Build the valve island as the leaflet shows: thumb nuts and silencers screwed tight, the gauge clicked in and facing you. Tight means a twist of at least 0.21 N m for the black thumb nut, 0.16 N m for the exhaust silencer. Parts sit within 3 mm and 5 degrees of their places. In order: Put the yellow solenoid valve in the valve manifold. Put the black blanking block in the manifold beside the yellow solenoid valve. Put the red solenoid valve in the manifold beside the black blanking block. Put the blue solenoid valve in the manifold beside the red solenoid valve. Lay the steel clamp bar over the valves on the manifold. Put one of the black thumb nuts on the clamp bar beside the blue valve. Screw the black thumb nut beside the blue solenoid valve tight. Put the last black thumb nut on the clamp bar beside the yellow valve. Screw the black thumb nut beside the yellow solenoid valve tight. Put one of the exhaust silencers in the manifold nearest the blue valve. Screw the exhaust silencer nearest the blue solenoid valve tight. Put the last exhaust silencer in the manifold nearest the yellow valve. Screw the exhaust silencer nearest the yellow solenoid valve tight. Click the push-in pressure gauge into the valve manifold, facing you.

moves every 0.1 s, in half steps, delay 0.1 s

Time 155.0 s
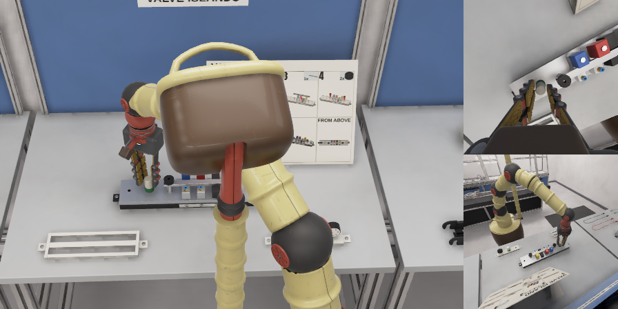C545 R447825549500600500598500479028e506712473

R503496497500382500500
R504496498500382500500
R503496497500384500500
R501496498500384500500
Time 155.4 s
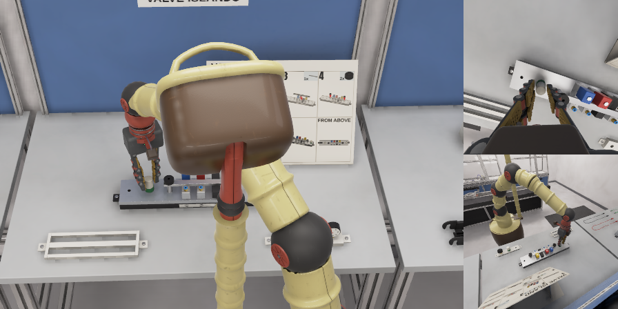C545 R447825548500600500581500559028e506712473

R501496498502384501500
R503496500502382501500
R504496498500382500500
R503496497500384500500
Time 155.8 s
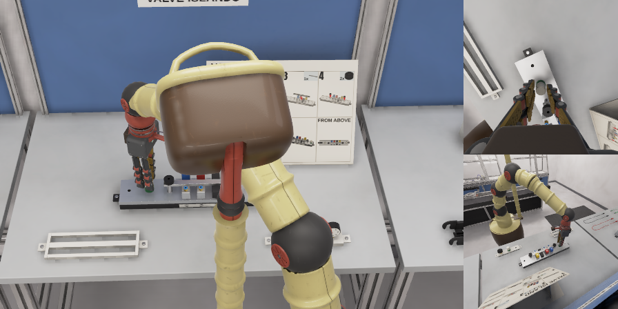C545 R447825548500600500511500599028e506712473

R501496498500384500500
R501496498500382500500
R501496498502382501500
R503496497502384501500
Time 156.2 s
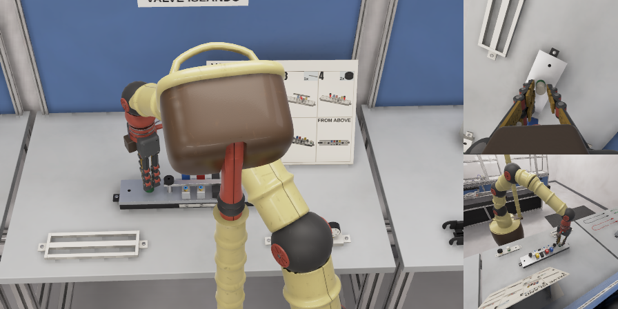C545 R447825549500600500433500575028e506712473

R503496497500384500500
R503496497500384500500
R501498498500382500500
R503496500502390501486
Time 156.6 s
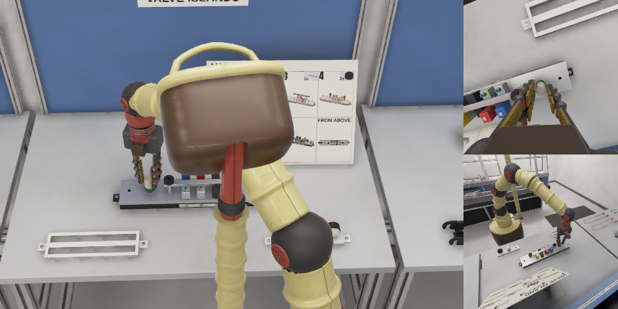C545 R447825548500600500400500501028e506712473

R501496498502428501500
R503496497500468500500
R503496497
hold
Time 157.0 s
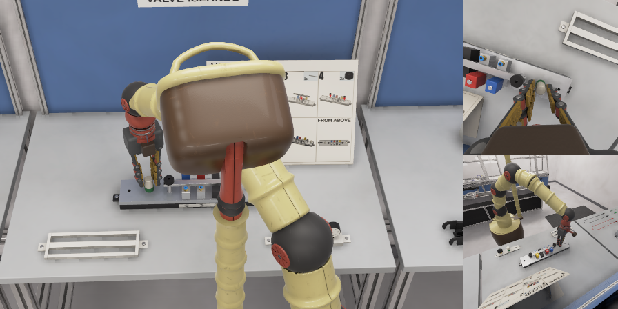C545 R447825548500600500409500458027e506712473

hold
hold
hold
hold
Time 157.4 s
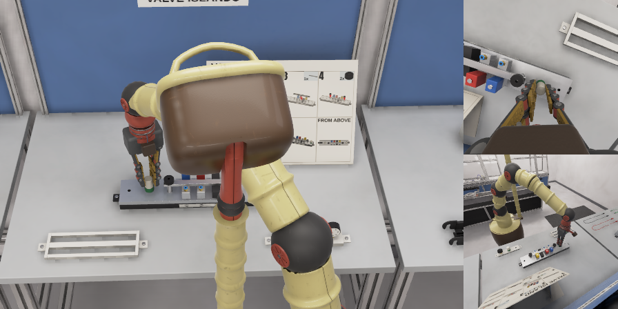C545 R447825548500600500409500458021e506712473

R503496497500546500500
R503496497500594500500
R503496497500616500500
R503496497500616500500
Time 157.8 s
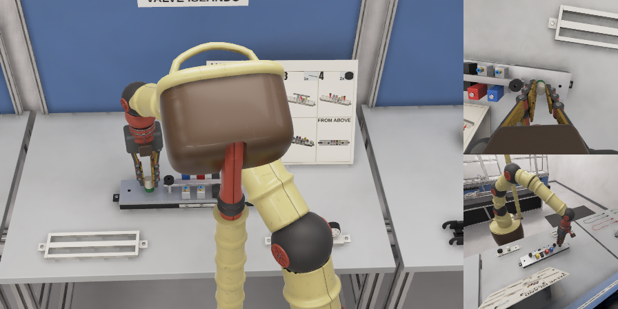C545 R447825548500600500400500499021e506712473

R503496497500618500500
R503496497500618500500
R503498497500618500500
R503496497500618500500
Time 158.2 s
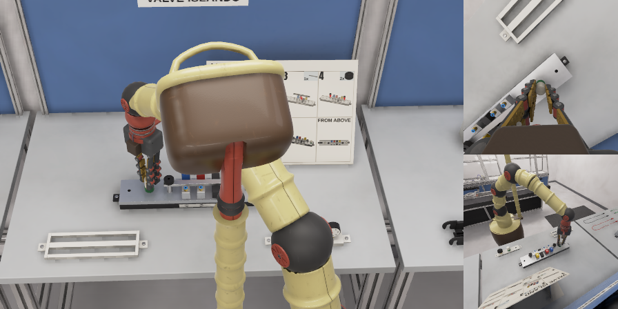C545 R447825548500600500432500574021e506712473

R503496497500618500500
R503496497500616500500
R503496497500616500500
R503496497500618500500
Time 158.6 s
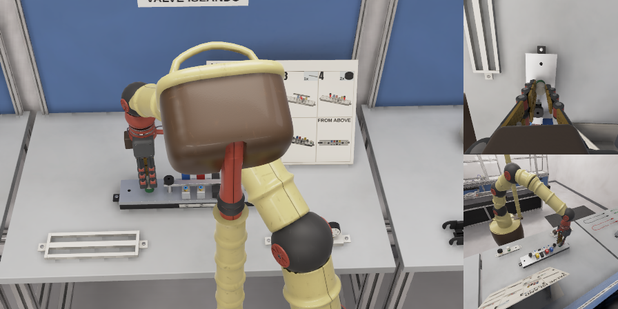C545 R447825549500600500509500600021e506712472

R503496497499618502500
R503496497499618502500
R503496497500618500500
R503496497500618500500
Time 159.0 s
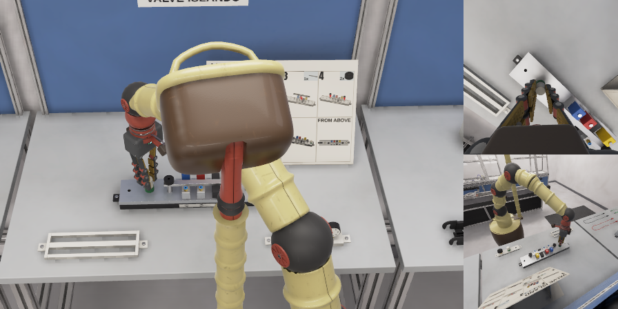C545 R447825549500600500580500559021e506712473

R503496497499618502500
R503496497499618502500
R503496497499616502500
R501496498500616500500
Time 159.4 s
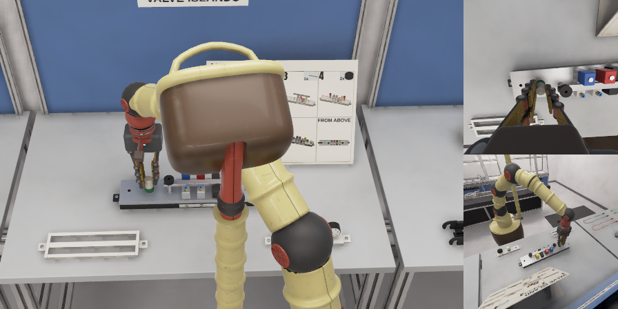C545 R447825549500600500598500480021e506712473

R501496498500618500500
R501496498499618502500
R501496498499618502500
R501496498500610500514
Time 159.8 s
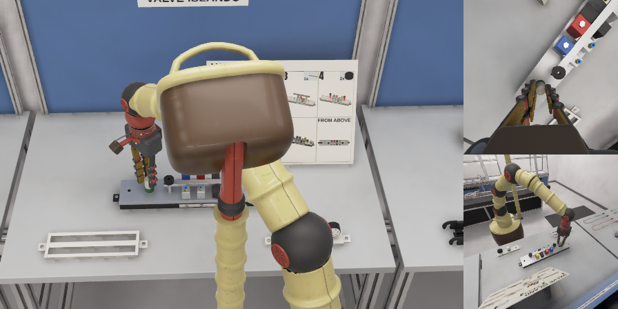C545 R447825548500600500551500414021e506712473

R501496498500572500507
hold
hold
hold
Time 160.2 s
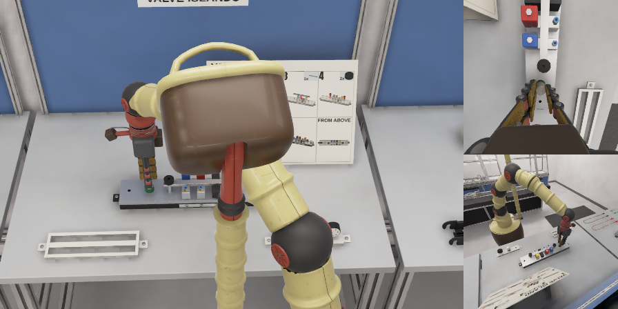C545 R447825548500600500511500401021e506712473

hold
hold
hold
R503496497500454500500
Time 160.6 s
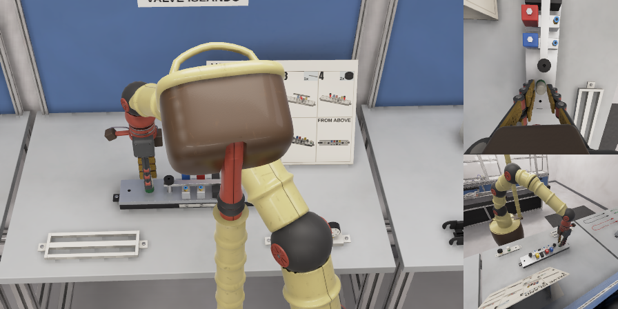C545 R447825549500600500511500401028e506712473

R503496497502408501500
R503496497502384501500
R503496497500384500500
R501496498500384500500
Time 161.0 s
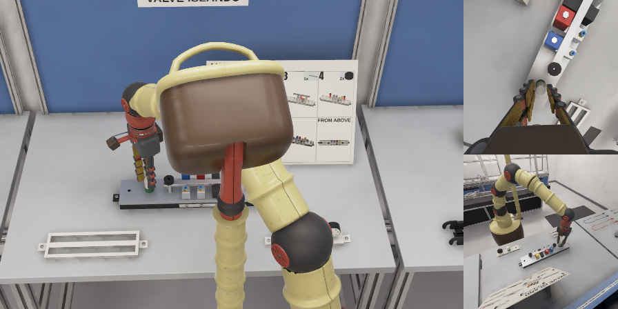C545 R447825548500600500567500426028e506712473

R501498498500384500500
R503496500500382500500
R504496498500382500500
R503496500502384501500
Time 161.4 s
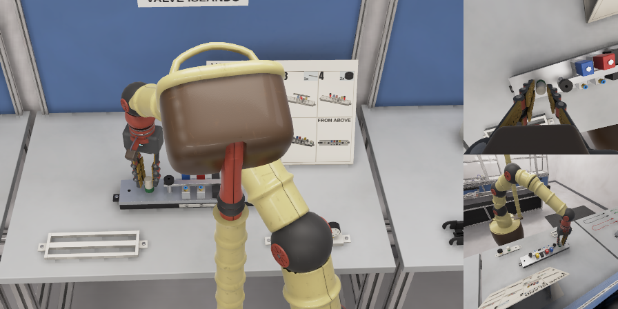C545 R447825548500600500600500500028e506712473

R503496497502384501500
R503496497500382500500
R501496498500382500500
R501498498500384500500
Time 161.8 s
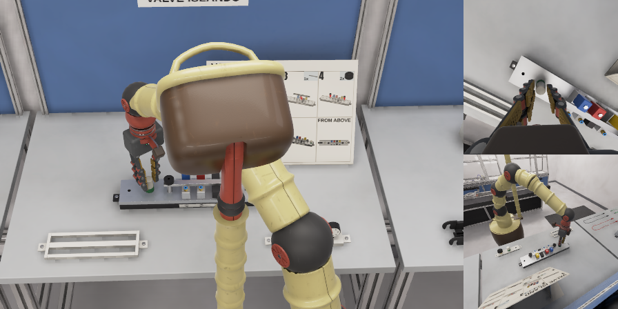C545 R447825548500600500567500574028e506712473

R501496498502384501500
R503496497502384501500
R503494497500382500500
R504496498501382498500
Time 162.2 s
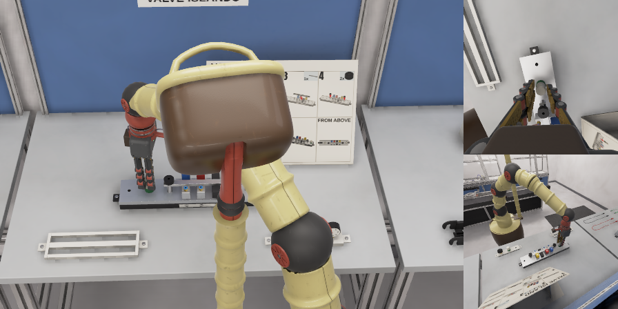C545 R447825548500600500491500600028e506712473

R501496498502384501500
R501498498502384501500
R501496498500384500500
R503496497500382500500
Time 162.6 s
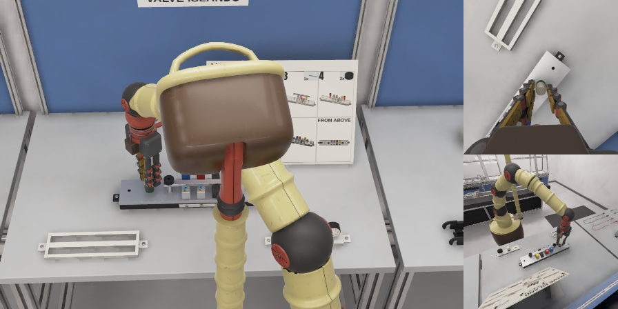C545 R447825548500600500420500560028e506712473

R501496498500382500500
R504496498502384501500
R503496500502392501486
R503496497500428500500
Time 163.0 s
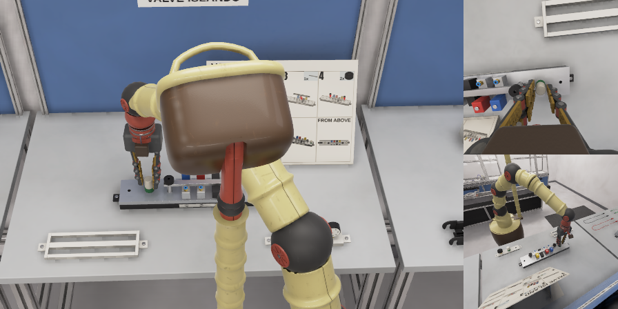C545 R447825548500600500402500481028e507712473

R501496498500468500500
hold
hold
hold
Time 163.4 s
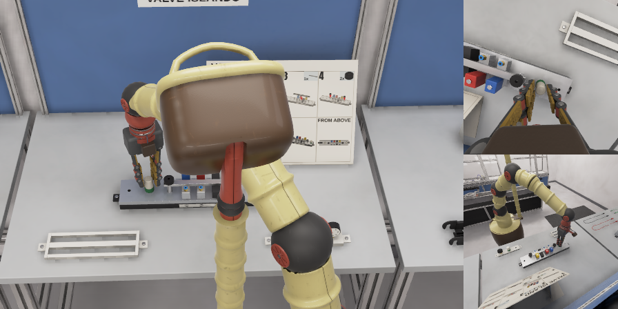C545 R447825549500600500409500459025e506712473

R503496497
hold
hold
hold
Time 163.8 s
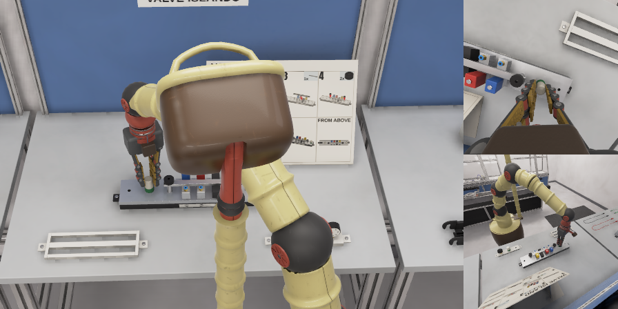C545 R447825549500600500409500459021e506712473

hold
R503496497500546500500
R503496497500592500500
R503496497500616500500
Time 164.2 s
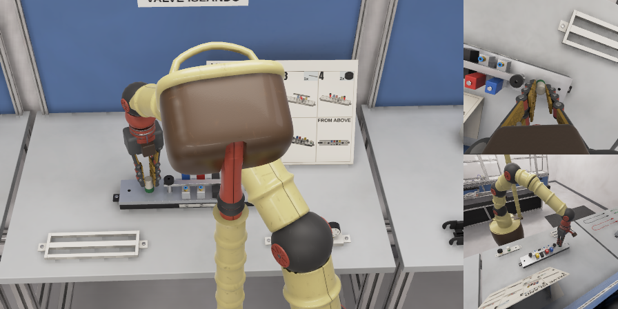C545 R447825549500600500402500479021e506712473

R503496497500616500500
R503496497500618500500
R503496497500618500500
R503496497499618502500
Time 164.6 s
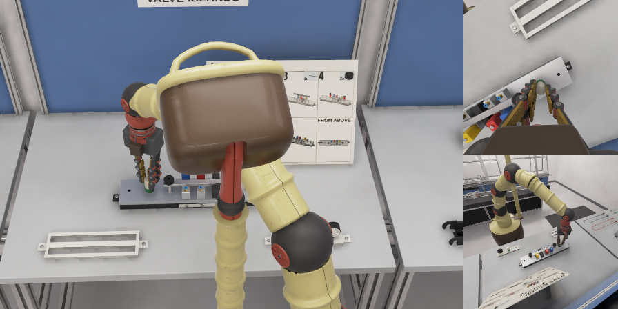C545 R447825549500600501419500559021e506712473

R503496497499616502500
R503496497499616502500
R503496497500618500500
R500496497499618502500
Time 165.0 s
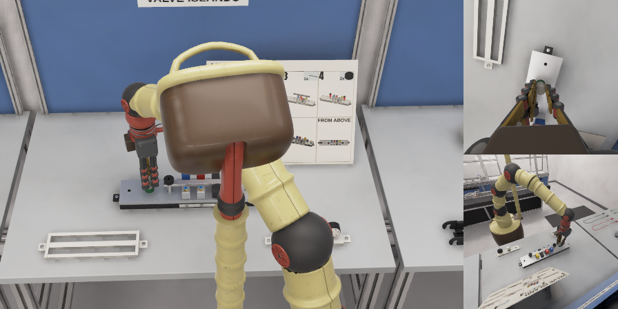C545 R447825549500600501489499599021e506712472

R501496498499618502500
R501496498499618502500
R501496498499618502500
R501496498499616502500
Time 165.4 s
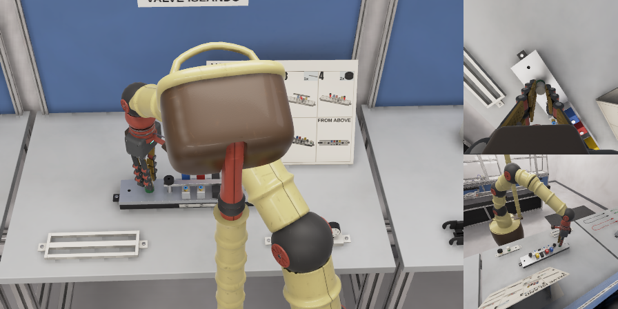C545 R447825548501600500567499575021e506712473

R501496498499616502500
R501496498499618502500
R501496498500618500500
R501496498500618500500
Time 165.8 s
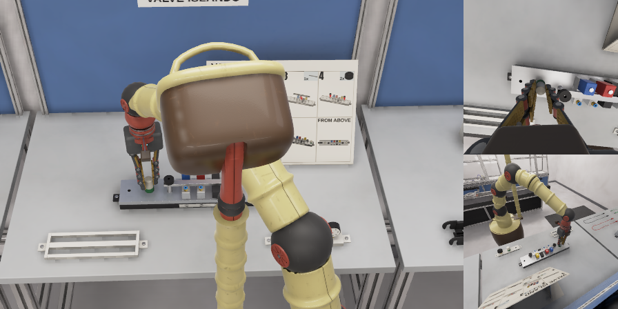C545 R447825548501600500600499501021e506712473

R501496498502616501500
R501496498500616500500
R501496498500618500500
R501496498500618500500
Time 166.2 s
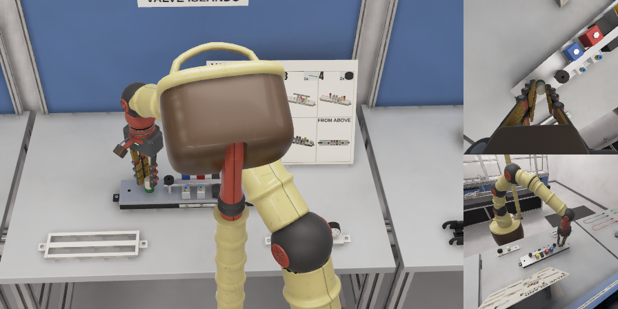C545 R447825548500600499568499427021e506712473

R501496498500610500515
R504496498500570500507
R504496498500528500500
hold
